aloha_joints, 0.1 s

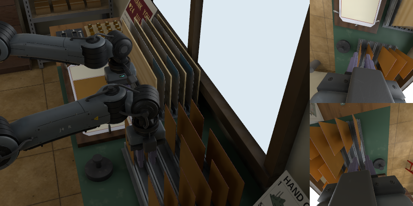R joints 13 -3 -16 78 31 -92 75, 494 -166 246, 0 0 -100, -100 0 0, 24. L joints 15 -5 -20 75 37 -91 74, 496 124 247, 1 0 -100, 100 1 1, 24. Torso joints 756. Base. Camera 307 -830 1021, 23 74 -64, 95 -30 0
[0.259, -0.090, -0.357, 1.312, 0.648, -1.581, 1.296, 0.26, 0.228, -0.047, -0.275, 1.364, 0.549, -1.601, 1.302, 0.25, 0.756, 0.000, 0.000, 0.000]

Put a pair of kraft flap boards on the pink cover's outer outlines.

[0.259, -0.089, -0.357, 1.312, 0.648, -1.581, 1.295, 0.26, 0.228, -0.048, -0.275, 1.364, 0.549, -1.600, 1.303, 0.25, 0.756, 0.001, -0.036, 0.000]
